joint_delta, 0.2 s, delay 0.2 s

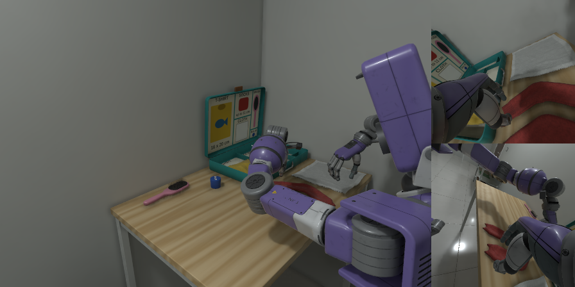R joints 137 70 -83 116 117 -68 -27, 456 -179 118, 0 3 -100, 29 96 3, 43, tips 15 19 124, 21 76 125, 4 78 126, -13 77 122. L joints 120 14 -65 72 71 -71 7, 657 -50 87, 2 -2 -100, -69 72 -3, 34, tips 16 -25 123, 21 -72 125, 4 -76 125, -13 -76 122. Torso joints 247. Base. Camera -159 661 581, 85 -42 -33, -45 -89 -2

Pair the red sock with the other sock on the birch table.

R476418460430507529413494t500504500i500497500m500497499r500496500 L484462489460477533497499t499501501i500502500m500504500r500504500 T499 B500500500
